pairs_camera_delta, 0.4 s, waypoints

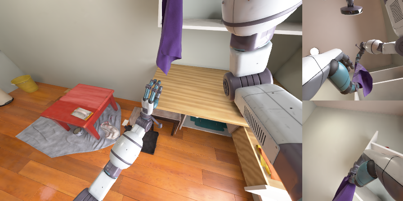R 68 -430 308, -20 10 97, -23 -97 5, 0, tips 20 46 154, 31 61 154, 7 61 153. L 39 -74 529, 46 -88 8, 31 25 92, 52, tips 21 -22 153, 30 -94 154, 6 -94 154. Base. Head 0 46. Camera 1354, 0 -69 -72

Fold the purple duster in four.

R: position x=+0 y=+0 z=+0 thumb thumb_x=+5 thumb_y=+32 thumb_z=-13 index index_x=-3 index_y=-20 index_z=-9 middle middle_x=+0 middle_y=-6 middle_z=-3 | L: grip=+1 thumb thumb_x=+0 thumb_y=+0 thumb_z=+0 index index_x=+0 index_y=+0 index_z=+0 middle middle_x=+0 middle_y=+0 middle_z=+0 | base forward=+0 left=+0 turn_left=+0.0 | head pan=+0.1 tilt=+0.0
